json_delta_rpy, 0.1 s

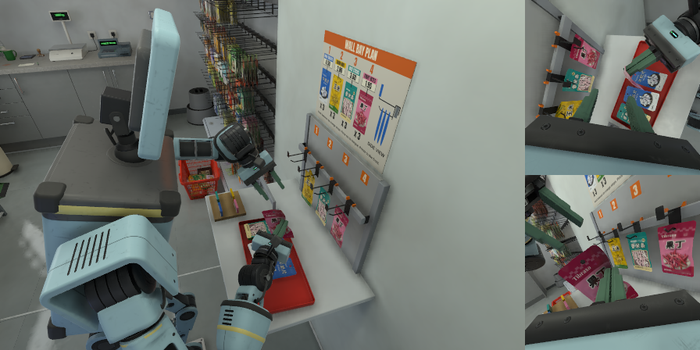R 455 -41 1013, 67 74 3, 74 -66 -10, 1. L 441 27 1102, 48 -30 -82, -87 -6 -49, 50. Base. Camera 207 -622 1674, 24 77 -59, 96 -29 0

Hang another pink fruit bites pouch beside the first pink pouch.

{"right": {"grip": 0.00}, "left": {"position": {"x": -4.2, "y": -1.7, "z": -3.7}, "rotation": {"roll": -2.6, "pitch": 5.2, "yaw": -0.6}}}
